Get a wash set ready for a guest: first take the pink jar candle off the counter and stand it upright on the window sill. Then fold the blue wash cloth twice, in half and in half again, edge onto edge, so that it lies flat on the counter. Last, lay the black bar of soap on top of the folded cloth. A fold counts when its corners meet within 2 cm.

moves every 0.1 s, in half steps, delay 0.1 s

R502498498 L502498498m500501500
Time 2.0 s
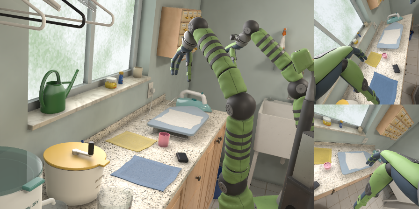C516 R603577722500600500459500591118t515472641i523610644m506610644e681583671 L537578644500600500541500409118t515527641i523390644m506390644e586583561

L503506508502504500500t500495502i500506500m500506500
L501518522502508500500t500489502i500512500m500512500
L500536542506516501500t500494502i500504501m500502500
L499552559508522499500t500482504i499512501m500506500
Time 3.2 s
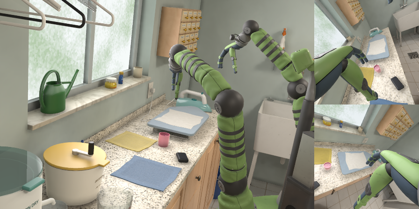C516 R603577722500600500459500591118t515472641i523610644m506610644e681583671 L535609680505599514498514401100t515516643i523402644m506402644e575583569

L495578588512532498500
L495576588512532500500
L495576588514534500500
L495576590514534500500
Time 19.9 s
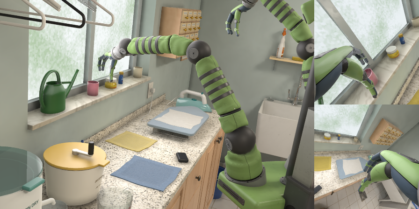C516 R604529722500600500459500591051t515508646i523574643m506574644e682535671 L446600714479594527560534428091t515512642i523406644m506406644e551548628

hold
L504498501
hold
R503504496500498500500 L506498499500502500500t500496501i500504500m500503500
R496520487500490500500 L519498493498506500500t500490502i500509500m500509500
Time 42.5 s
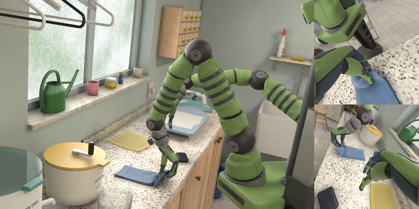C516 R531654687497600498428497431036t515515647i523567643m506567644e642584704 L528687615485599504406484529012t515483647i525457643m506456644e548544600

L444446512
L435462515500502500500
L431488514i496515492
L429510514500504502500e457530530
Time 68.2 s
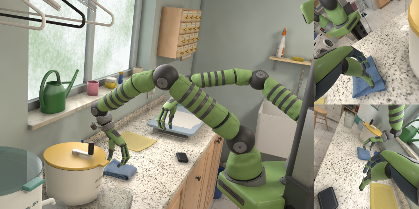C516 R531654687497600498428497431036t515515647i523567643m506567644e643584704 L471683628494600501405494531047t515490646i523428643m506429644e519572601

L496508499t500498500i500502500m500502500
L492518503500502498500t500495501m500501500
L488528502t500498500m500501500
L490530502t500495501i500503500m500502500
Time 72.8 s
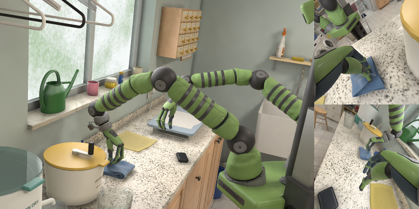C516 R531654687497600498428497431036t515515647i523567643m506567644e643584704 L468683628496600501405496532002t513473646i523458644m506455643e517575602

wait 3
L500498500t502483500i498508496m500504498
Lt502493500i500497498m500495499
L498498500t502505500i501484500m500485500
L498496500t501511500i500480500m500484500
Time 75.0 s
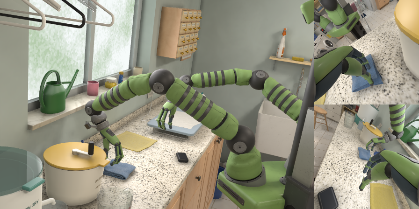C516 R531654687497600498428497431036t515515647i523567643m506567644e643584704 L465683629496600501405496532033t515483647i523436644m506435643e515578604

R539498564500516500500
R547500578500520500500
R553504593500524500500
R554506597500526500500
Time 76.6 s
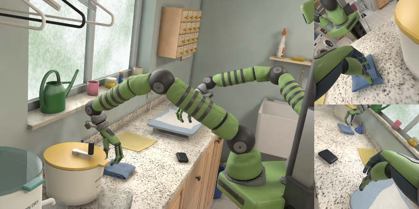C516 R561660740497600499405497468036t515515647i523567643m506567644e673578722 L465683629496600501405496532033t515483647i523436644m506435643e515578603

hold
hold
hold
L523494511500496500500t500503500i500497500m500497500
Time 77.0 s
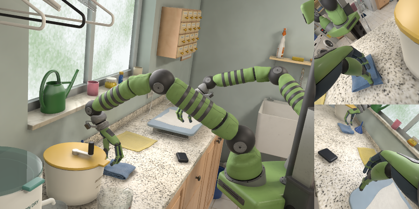C516 R562660741497600499405497468036t515515647i523567643m506567644e673578723 L465683629496600501405496532033t515483647i523436644m506435643e515578603

L547492527500494500500t500509499i500491500m500491500
L574488547500490500500t500514498i500486500m500486500
L590486558500486498500t500517498i500484500m500484500
L600484563500484498500t500516497i500485500m500485500
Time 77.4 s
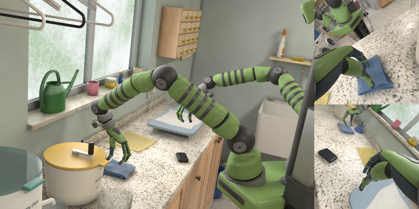C516 R562660741497600499405497468036t515515647i523567643m506567644e673578723 L474682635496600501404495528055t515493646i523424644m506423644e518574604

L605482566500482498500t500510498m500491500
L607482568500482498500
L609482569500482498500
L609484569500484498500
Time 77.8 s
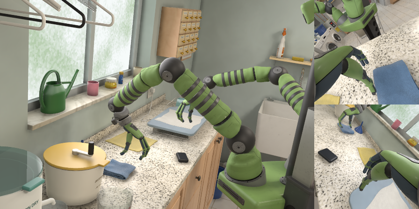C516 R562660741497600499405497468036t515515647i523567643m506567644e673578723 L493679647496600500401496517079t515506644i523412644m506412644e524565605

L609484569500484498500
L609486571500482498500
L607486568502482498500
L609492569500482498500
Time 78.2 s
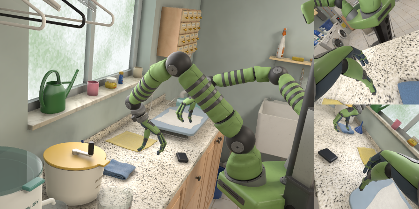C516 R562660741497600499405497468036t515515647i523567643m506567644e673578723 L513677660497600500400497506079t515506644i523412644m506412644e530559607

L609496569500484498500
L609502569500484498500
L605508566502484498500
L602512564502484498500
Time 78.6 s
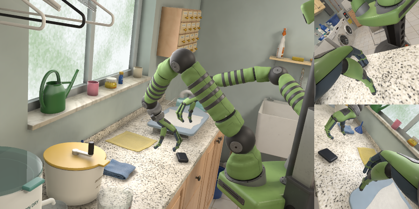C516 R562660741497600499405497468036t515515647i523567643m506567644e673578722 L533677673498600499400498495079t515506644i523412644m506412644e533556611

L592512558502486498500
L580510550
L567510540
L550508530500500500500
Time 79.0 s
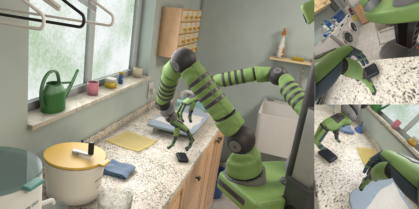C516 R562660741497600499405497468036t515515647i523567643m506567644e672578722 L551680684498600500401498487079t515506644i523412644m506412644e535557618

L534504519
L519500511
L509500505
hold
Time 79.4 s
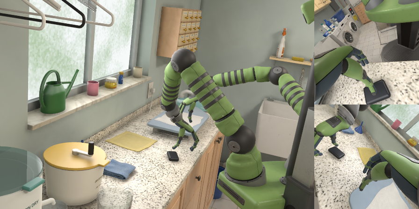C516 R562660741497600499405497468036t515515647i523567643m506567644e672578722 L555681687498600499401498487079t515506644i523412644m506412644e535557621

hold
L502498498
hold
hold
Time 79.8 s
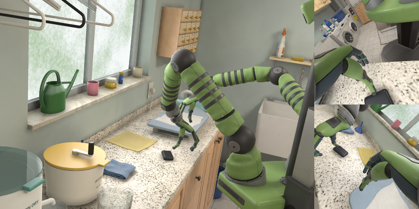C516 R562660741497600499405497468036t515515647i523567643m506567644e673578722 L555681687498600500401498487079t515506644i523412644m506412644e535557621

L486500500t500499500i500501500
L465504503t500495502i500503500m500502500
L443508504t500498500i500502500
L432512506t500496501i500502500e482522512
L428516506t500491502i500506500m500503500
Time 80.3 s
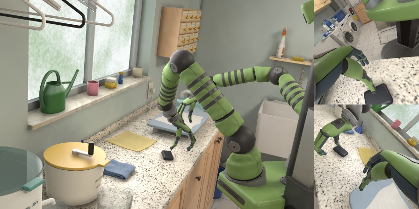C516 R562660741497600499405497468036t515515647i523567643m506567644e673578722 L550682687499600500401499487074t515503645i523414644m506413644e533559621

L434524506502502500500t500501500i500501500m500501500
L453534503
L474544500500502502500t500506498
L492538501
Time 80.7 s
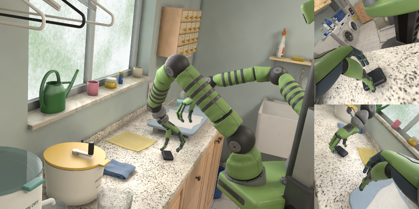C516 R561660741497600499405497468036t515515647i523567643m506567644e673578722 L537687689499600500401499488072t515502645i523415644m506415644e528566624

L500528500
L502514498
L502506498
hold
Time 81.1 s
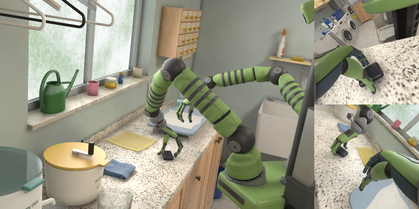C516 R562660741497600499405497468036t515515647i523567643m506567644e673578722 L536693689498600500401498489074t515503644i523415644m506415644e527569626

hold
hold
Lt500495501i500505500m500505500
hold
Lt500495501i500505500m500505500
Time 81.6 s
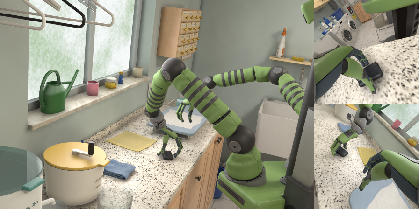C516 R562660741497600499405497468036t515515647i523567643m506567644e673578722 L536693689498600500401498488071t515502644i523416644m506416644e527569626

Lt500495501i500505500m500505500
Li500505500m500505500
Lt500501500i500501500m500505500
Lt500497501i500502500m500500499
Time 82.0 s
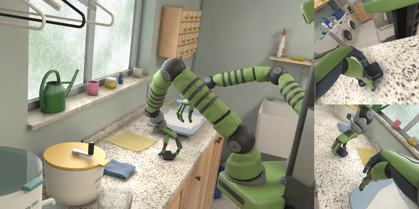C516 R562660741497600499405497468036t515515647i523567643m506567644e673578722 L536693689498600500401498488060t515498645i523422644m506423644e527569626

Lt500490502i500505499m500501499
Lt500484502i499509498m500503499
hold
Lt501486502i499510498m500506499
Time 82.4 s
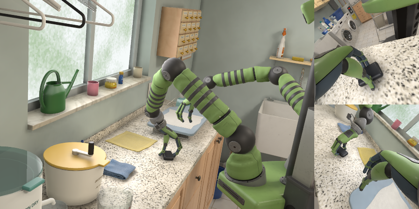C516 R562660741497600499405497468036t515515647i523567643m506567644e673578722 L536693689498600500401498488057t514495646i523423644m506422644e527569626

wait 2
L502482498
L502464498
L502442498
L499430494
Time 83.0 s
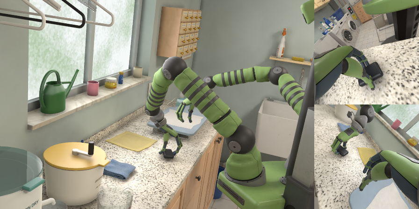C516 R561660741497600499405497468036t515515647i523567643m506567644e673578722 L536689689498600500401498488057t514495646i523423644m506422644e528567625

L483420481500506500500
L463422464500510500500
L438444442500518500500
L420468424500524500500
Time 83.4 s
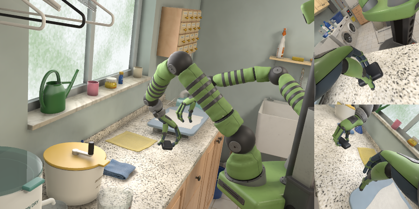C516 R562660741497600499405497468036t515515647i523567643m506567644e673578722 L531675685498600500400498493057t514494646i523423644m506422644e532560619

L410488414500530500500
L406496413500530500500
L408498414498530500500
L408500412498530500500
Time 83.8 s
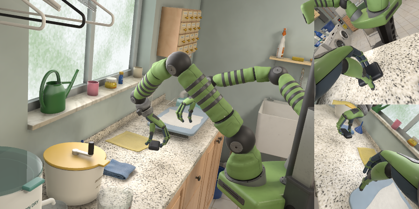C516 R561660741497600499405497468036t515515647i523567643m506567644e673578722 L512673668499600501401498513057t514495646i523423644m506422644e529561612

L408498412498530502500t502488502
L408498412500530502500
L410498414500530502500
L413498416500528500500
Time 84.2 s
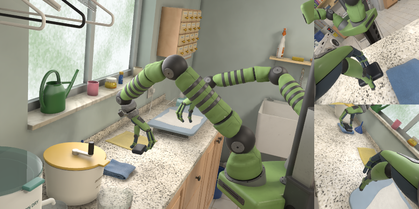C516 R562660741497600499405497468036t515515647i523567643m506567644e673578723 L496673654499600501405498530057t515495646i523423644m506423644e526563609

L418500423
L425504430500508502500
L440518441
L454534455
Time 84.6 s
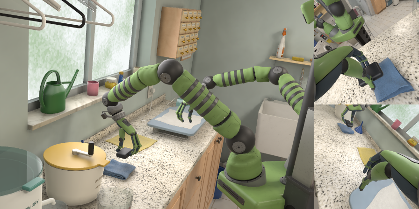C516 R561660741497600499405497468036t515515647i523567643m506567644e673578723 L480674640499600501408498540057t516495646i523423644m506423644e522567605

L472546470
L484550484
L497546493
L500536498
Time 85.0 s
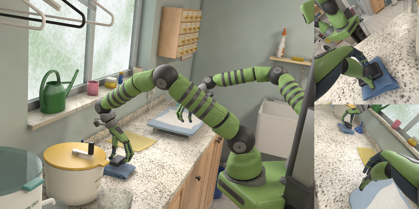C516 R561660741497600499405497468036t515515647i523567643m506567644e673578723 L475683635499600501408498540057t516495646i523423644m506423644e518573605

L502524500
L502514500
L504506499
L502504498
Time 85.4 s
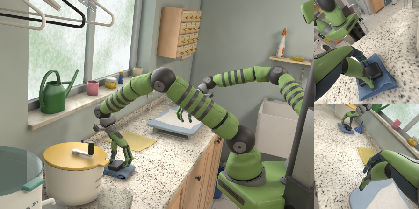C516 R562660741497600499405497468036t515515647i523567643m506567644e673578723 L475688635498600501408498540057t516495646i523423644m506423644e516576605

hold
hold
hold
L502498498t500487501m500505499
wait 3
Lt500490502i500509499m500504499
Lt500496501i500504500m500502500
Lt500501500i500499500m500499500
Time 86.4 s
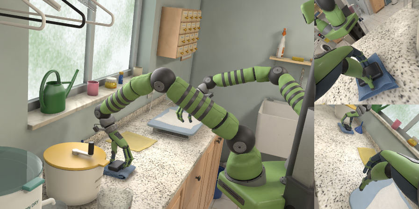C516 R562660741497600499405497468036t515515647i523567643m506567644e673578723 L475688635498600501408498540058t515496646i523423644m506423644e516577605

hold
Lt500501500i500498500m500498500
Lt500502500i500498500m500498500
Lt500504499i500496500m500495500
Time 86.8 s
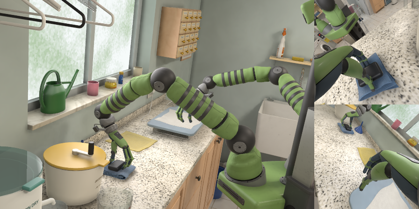C516 R562660741497600499405497468036t515515647i523567643m506567644e673578723 L475688635498600501408498540063t515498645i523420644m506420644e516577605

Lt501507499i500494500m500494500
Lt501506499
Lt500503500
L502496500
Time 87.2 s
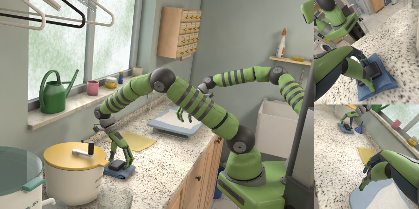C516 R562660741497600499405497468036t515515647i523567643m506567644e673578723 L475688635498600501408498540075t515505644i523415644m506415644e516577605

L502490500t500499500
L504480501
L504458501
L504438499
L504414499
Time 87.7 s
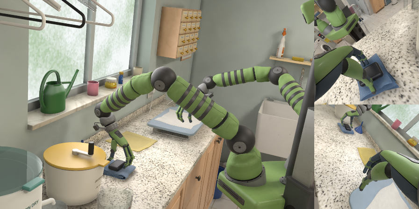C516 R561660741497600499405497468036t515515647i523567643m506567644e673578723 L475684635498600501408498540075t515504644i523415644m506415644e518573605

L508400499
L510394499
L510398498
L508412497
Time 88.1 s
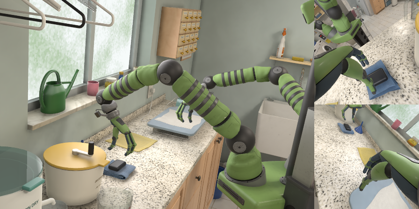C516 R562660741497600499405497468036t515515647i523567643m506567644e673578723 L476668635498600501408498540075t515504644i523415644m506415644e523566603

L508426497
L508444499
L508456499
L506474499
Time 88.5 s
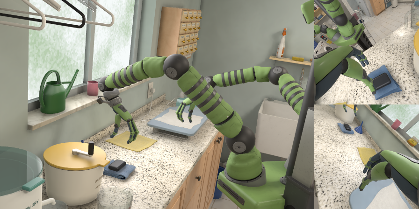C516 R562660741497600499405497468036t515515647i523567643m506567644e673578723 L477654635498600501408498540075t515504644i523415644m506415644e528560601

L504486499
hold
hold
hold
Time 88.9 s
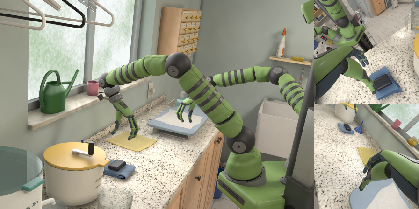C516 R562660741497600499405497468036t515515647i523567643m506567644e673578723 L477651635498600501408498540075t515504644i523415644m506415644e529559601

hold
hold
hold
hold
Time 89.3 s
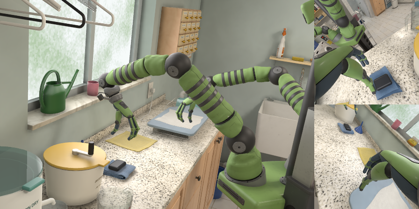C516 R562660741497600499405497468036t515515647i523567643m506567644e673578723 L477651635498600501408498540075t515504644i523415644m506415644e529559601

hold
hold
hold
hold
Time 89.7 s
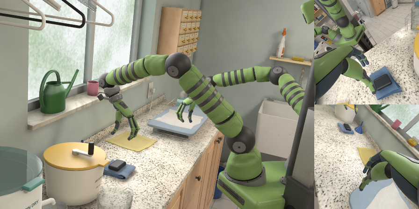C516 R562660741497600499405497468036t515515647i523567643m506567644e673578723 L477651635498600501408498540075t515504644i523415644m506415644e529559601

done
